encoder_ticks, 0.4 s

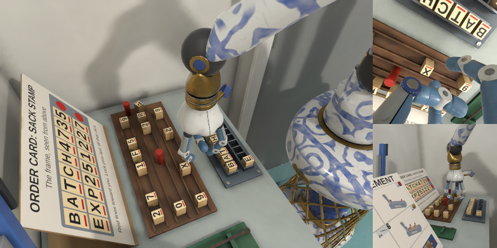R joints -27 29 -49 118 30 46 -126, 443 -90 89, -1 0 -100, 6 100 0, 36, tips 0 29 102, 21 13 146, -21 12 147. Torso joints 550. Base. Camera 627 233 568, -29 -62 -73, -91 42 1
1736,2382,1491,3389,2392,2576,609,36,0,29,102,21,13,146,-21,12,147,550,0,0,2048

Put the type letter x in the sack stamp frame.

1792,2442,1536,3327,2431,2572,596,36,0,28,102,22,12,146,-21,12,147,550,0,0,2048
